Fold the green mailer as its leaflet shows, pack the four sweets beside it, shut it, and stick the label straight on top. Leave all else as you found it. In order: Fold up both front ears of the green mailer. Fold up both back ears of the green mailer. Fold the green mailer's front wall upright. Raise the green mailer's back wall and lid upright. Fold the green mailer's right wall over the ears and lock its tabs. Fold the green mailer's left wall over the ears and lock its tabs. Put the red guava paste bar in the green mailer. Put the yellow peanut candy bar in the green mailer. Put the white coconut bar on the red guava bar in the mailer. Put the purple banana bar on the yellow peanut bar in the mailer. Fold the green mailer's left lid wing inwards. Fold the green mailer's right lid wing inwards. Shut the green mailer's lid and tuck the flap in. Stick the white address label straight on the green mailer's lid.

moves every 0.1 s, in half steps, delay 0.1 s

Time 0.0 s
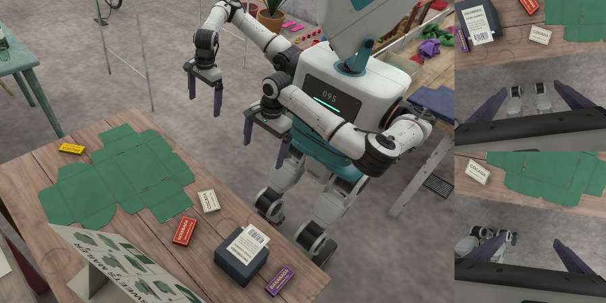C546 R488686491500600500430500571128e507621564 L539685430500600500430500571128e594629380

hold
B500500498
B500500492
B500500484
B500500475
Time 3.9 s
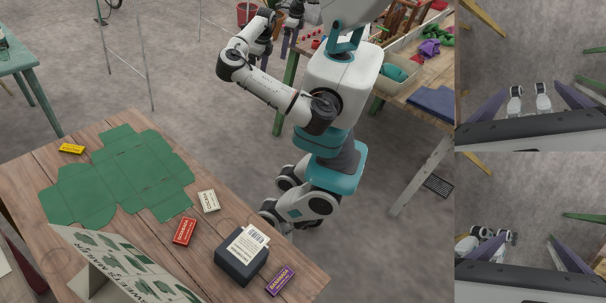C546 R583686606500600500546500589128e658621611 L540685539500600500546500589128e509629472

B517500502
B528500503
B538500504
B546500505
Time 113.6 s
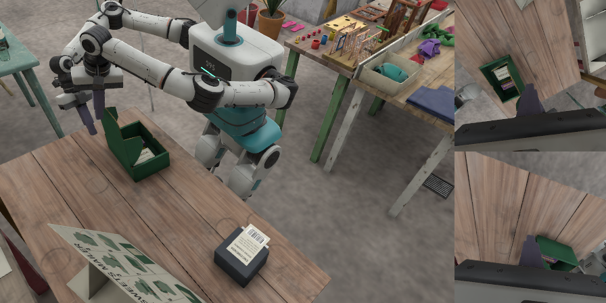C546 R384712475526593473561506579000e395633560 L407663444479598504412483457000e491621424

hold
hold
L525502521
L551502541502500498500
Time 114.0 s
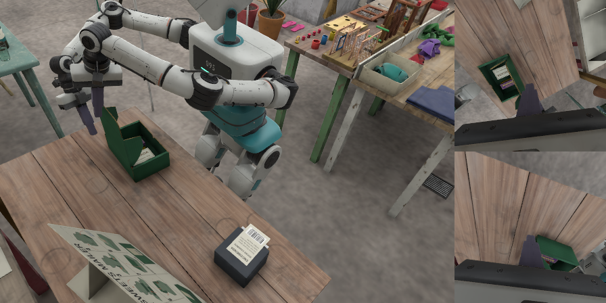C546 R384712474526593473561506579000e395633560 L408663445478598504412482456000e492621422

L563502548
L561506550504500496500
L559514550504502494500
L559518550504502494500
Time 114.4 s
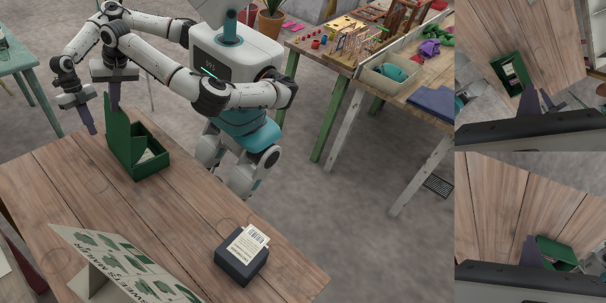C546 R384712474526593473561506579000e395633560 L421664455480598506412484456000e497621415

L559524550504500494500
L557532548504500494500
L553540545504502496500
L549542541504502496500
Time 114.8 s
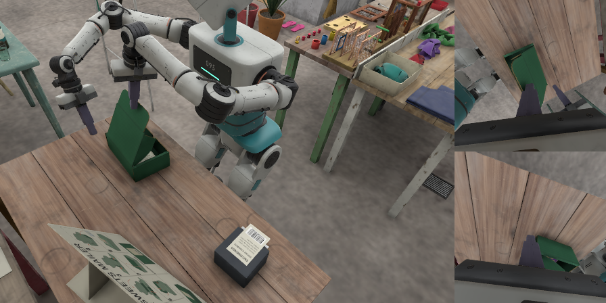C546 R384712474526593473561506579000e395633560 L433670465483598508411488456000e500623411

L547546539504500494500
R504500496 L547552537504500494500e502514492
R525504473 L543556535
R547506447 L539560533
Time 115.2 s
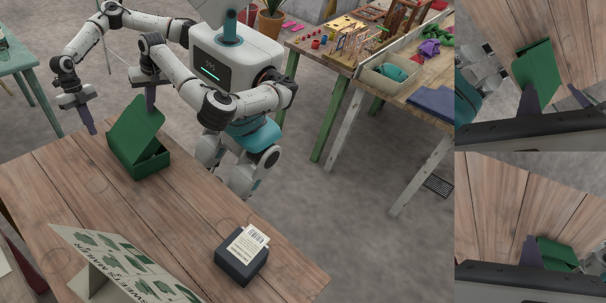C546 R384712473526593473561506579000e395633558 L443681474485598510410491456000e500627409

R556506435 L535564529502500498500
R556506433e503492446 L531568525
R556506435e505492444 L525570521
R558506438e507494446 L522572519
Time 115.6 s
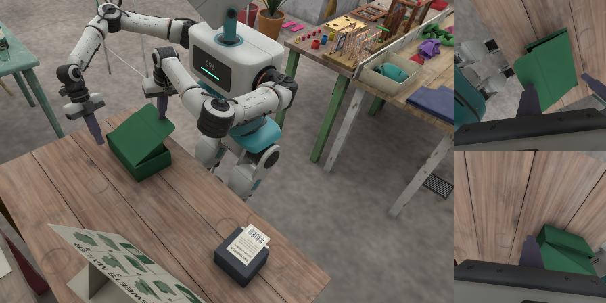C546 R397714459526593474561506579000e395632547 L450695480486598511410492456000e499633408

R564504444e509492448 L516574514
R565504454 L510574508
R543500473 L504560502
R514498492498498498500 L500544498
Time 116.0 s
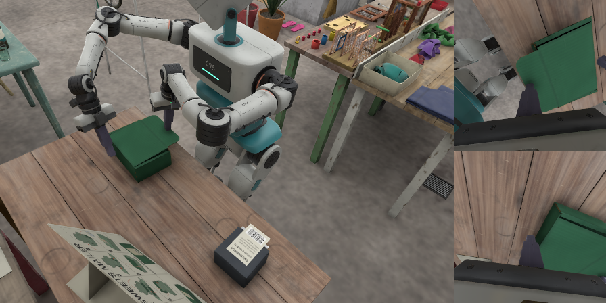C546 R410715448526593474561505579000e397630538 L453711482486598511410492456000e498641408

L498524498
hold
hold
hold
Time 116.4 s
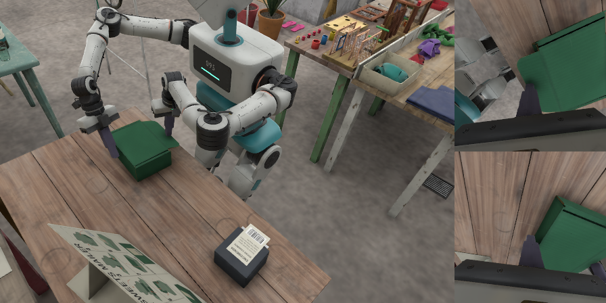C546 R410715448527593473560506580000e397631538 L453715482485598511410492456000e498642408

R508502502500498500500 L496510498500498498500
R514502504500496500500 L492516496502496500500
R510500504 L488520494504496502500
L484520490506498504500
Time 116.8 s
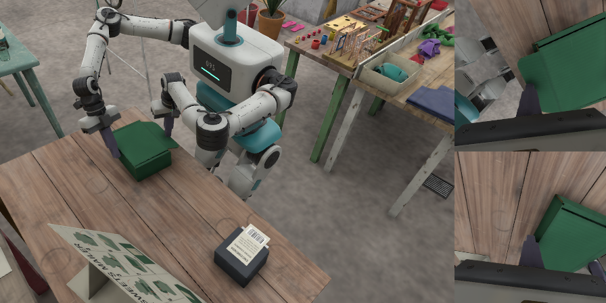C546 R412715449527593474559506581000e397631538 L452716481485598511411492455000e498644408

L482516488506500506500
R500500500 L480508483504500510500
L478500481500498512500
L477488479496498514500
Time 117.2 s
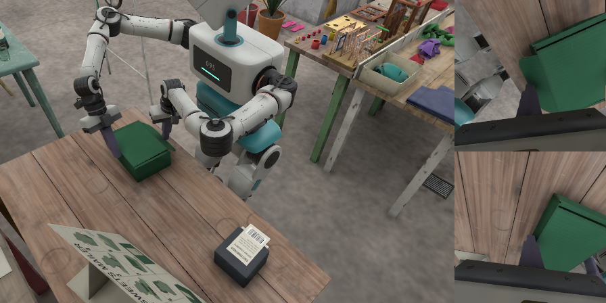C546 R412715449527593473559506581000e397631539 L450719480480597515412489454000e501646405

L478474481496498512500
L480462483496498508500
L482454484498500502500
L482448484
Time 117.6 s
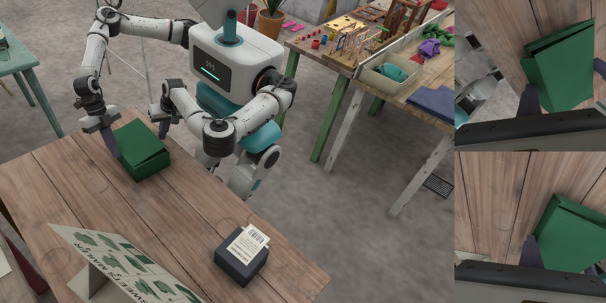C546 R412715448526593473559507580000e397631539 L447713477475596513413483454000e503642404

L480450483500500500500
L478454481
L477464479498498504500
L477474479496498506500
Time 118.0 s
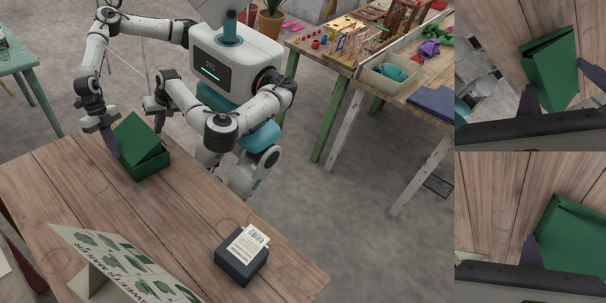C546 R412715448526593473559507580000e397631539 L443704474476596514412484454000e504638404

L484484486
hold
hold
hold
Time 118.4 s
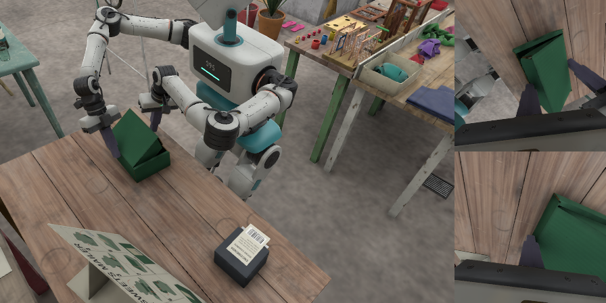C546 R412715448526593473559507580000e397631539 L441701472474596512413483454000e504637404

L496510498494498510500
L498524500490496516500
L498530500492498512500
L496532498
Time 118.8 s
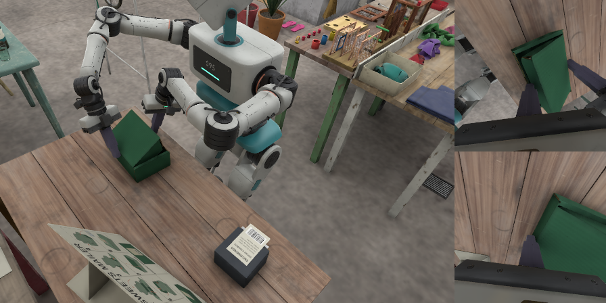C546 R412715449526593473559506580000e397631539 L442706473467594508415474454000e503638404

L496534496
L496532498500498502500e498512500
L496520498
R502496502
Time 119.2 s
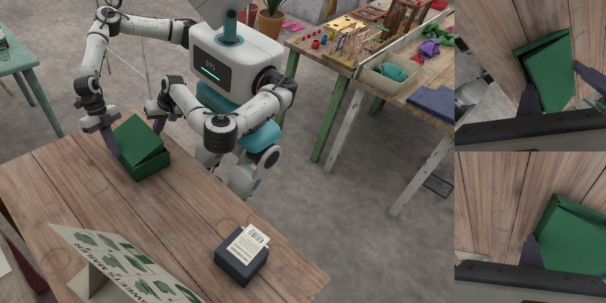C546 R412715449526593473559507580000e397630538 L442711473466594507416473454000e503640404

R486474506 L496512496
R470448513
R473434527500498500500
R495438540
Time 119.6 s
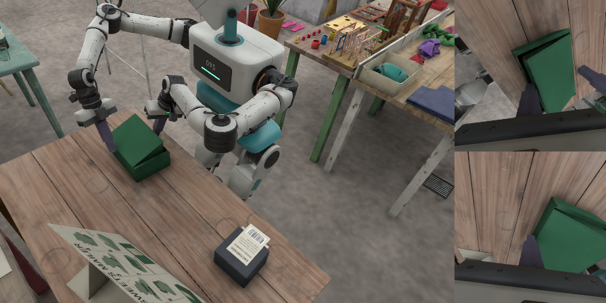C546 R408706452527593474558506581000e397627543 L442711473466594507416473454000e503640404

R523458555
R542478565e502478566
R550488571e504484570
R546492565e506490564
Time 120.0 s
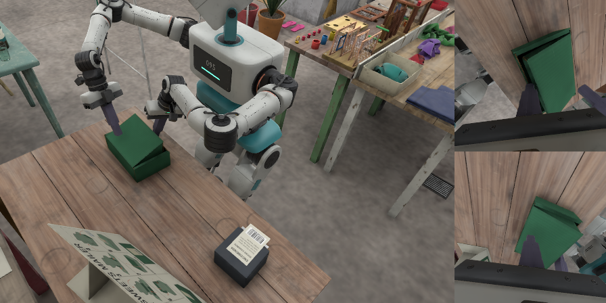C546 R416699465526593473558507581000e397623557 L442711473466594507416473454000e503640404

R531510543
R514526518 L498510498
R504526504 L504500502
R502516502 L512488510
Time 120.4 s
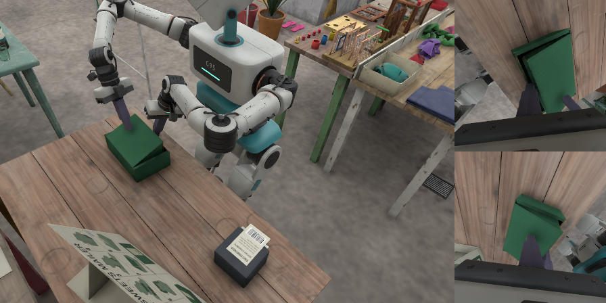C546 R420702471527593474558506581000e397624562 L442711473466594507416473454000e503640404

R504512502 L525478523
R504514504 L531472529
R502510502 L525484521
hold
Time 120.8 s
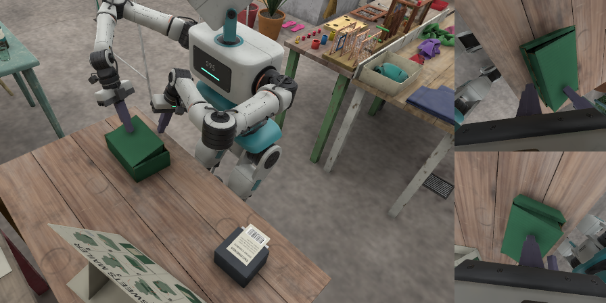C546 R420704472527593474558506581000e397624562 L448707478466594507416473453000e502638405

hold
hold
R500502500
R500504500
R502510502
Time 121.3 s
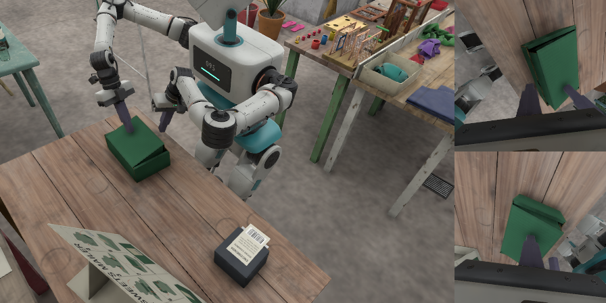C546 R421704472527593474558506581000e397625562 L448706478466594507416473453000e502638405

R502518502
R502520502
R500518500
R500518500
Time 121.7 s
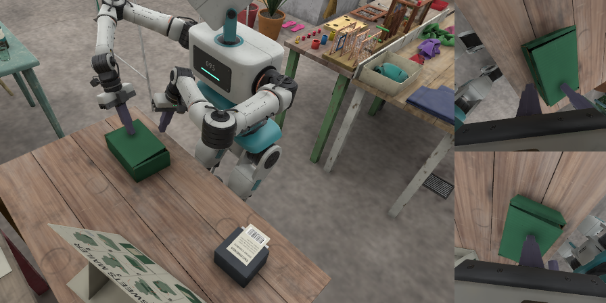C546 R421708472527593474558506581000e397626562 L448706478466594507416473453000e502638405

R500518500
R498512500
R498506500
hold
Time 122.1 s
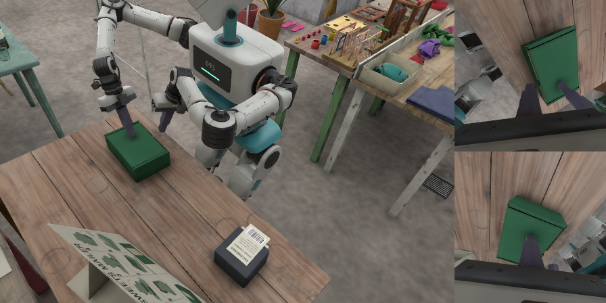C546 R421710472527593474558506581000e396627562 L448706478466594507416473453000e502638405

hold
R500470500 L509492458500502506530
R500444500e508474508 L518484414500504512500
R502454498 L525480395500504516500
R502484498 L525484395500502516500
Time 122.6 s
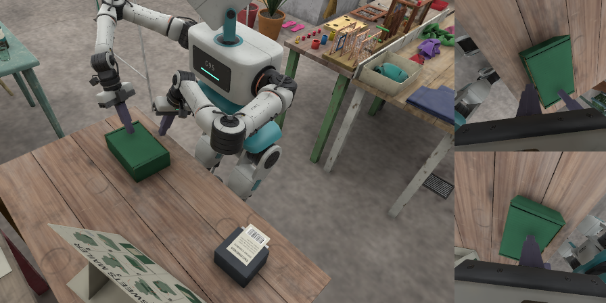C546 R421703472527593474558506581000e397623563 L450704466461592508417468455000e518638395

L523486397500502516500e635506456
R500500500 L523486397498502514500
L523488395498502514500
L523490395500502514500
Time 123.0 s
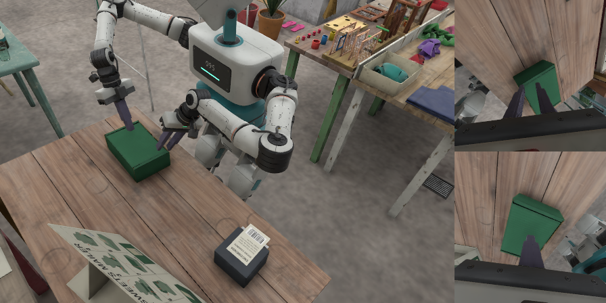C546 R421702472527593474558506581000e397624563 L455701444450586508420458457030e548641387

L523492395500504514500
L525492395498504514500
L525494397498502516500
L525496397498502516500
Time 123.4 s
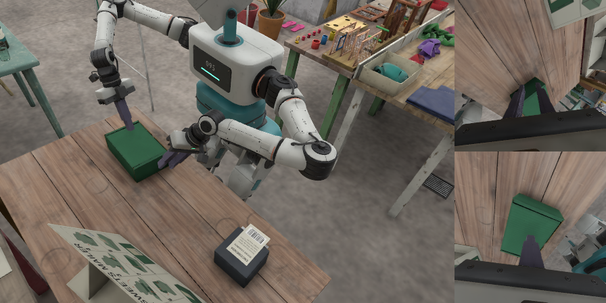C546 R421702472527593474558506581000e397624563 L460699421441580509424449459030e574645390

L527498395498502514500
L525498403498502512500
L516498440498502508500
L505498480498500504500
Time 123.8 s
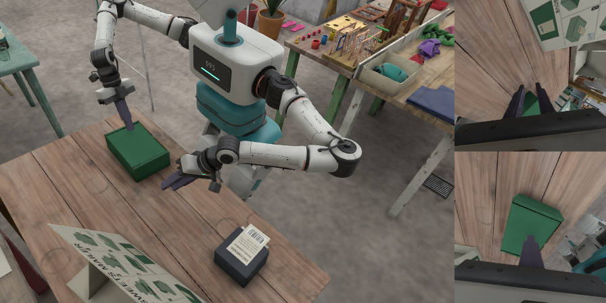C546 R421702472527593474558506581000e397624563 L466698399433574509429441460030e586647395

L500500498
hold
hold
hold
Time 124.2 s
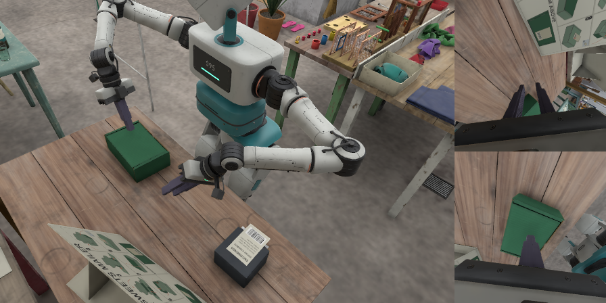C546 R421702472527593474558506581000e397624563 L466698399433573509430441460030e587647395

hold
L498502502
hold
L500500502
hold
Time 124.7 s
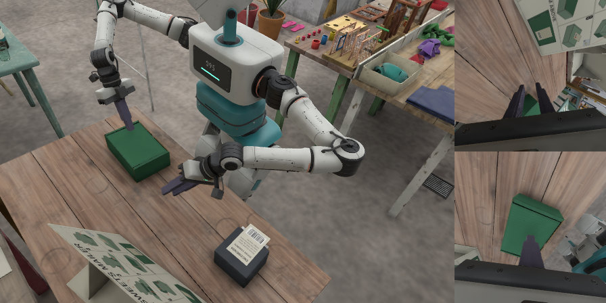C546 R421702472527593474558506581000e397623563 L466698399433573509430441461030e586647395

hold
B497500504
B488500517
B476499535
R504498500 L506498500500500500500 B465498551
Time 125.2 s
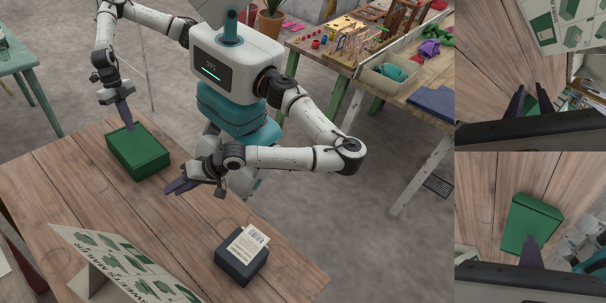C546 R425703471528593475555506583000e399624560 L472699399433574507431441458030e596647402

B458498560
B456498563
B459498560
R500500500 B466498551
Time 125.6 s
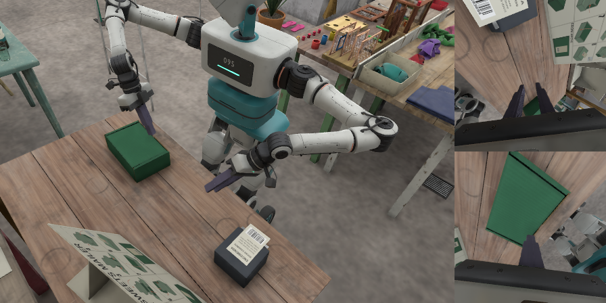C546 R448702467532593480539506592000e406623550 L507698406433574494440441446030e629647431

B476499536
B488499518
R496502498
R496502500 L494502498
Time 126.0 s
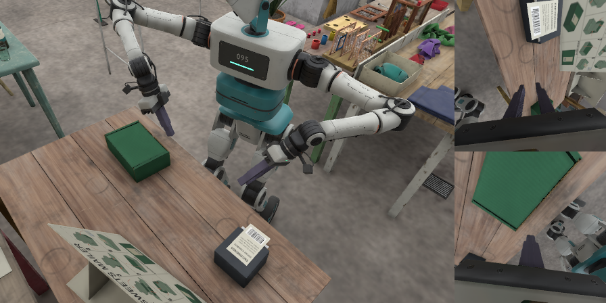C546 R459702468533593483531506595000e409623547 L524698411433573488445441441030e640647444

hold
hold
hold
hold
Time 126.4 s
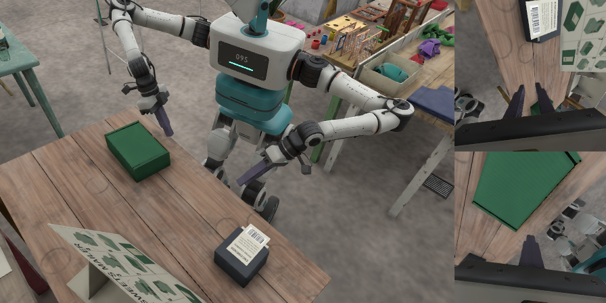C546 R458702467534593483531506595000e408624547 L523698411433574488445441441030e639647443

R458500501502506502500 L517508468498500504500
R416498500504510502500 L536518439496502510500
R400496501506512502500 L544522427496502512500
R402498501506512504500 L544520427496502510500
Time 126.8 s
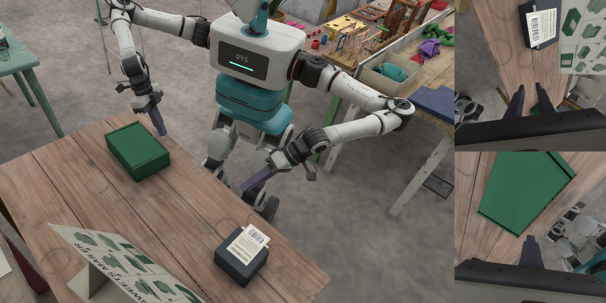C546 R447702468532593483536504593000e407626551 L528701403430570488447437443030e642648446

R402498501506514506500e498502512 L542520427496502510500
R402498501506514504500e500498504 L542520427496502510500
R402496499506512504500 L544520425496502510500
R402498499506512506500 L540518431496502510500
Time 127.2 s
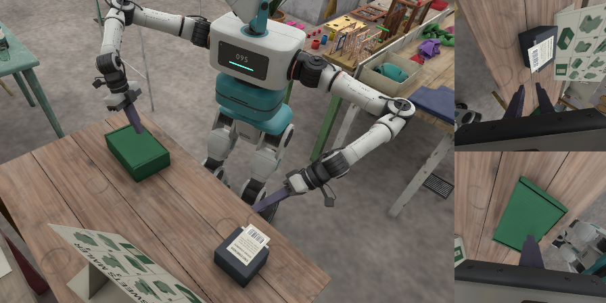C546 R425701468528595484545501589000e407626553 L537705386425564487451432445030e641650446

R402498499506514506500 L523512459496500506500
R402498501504514504500
R402498501504512504500 L500500500
R408498502504512506500
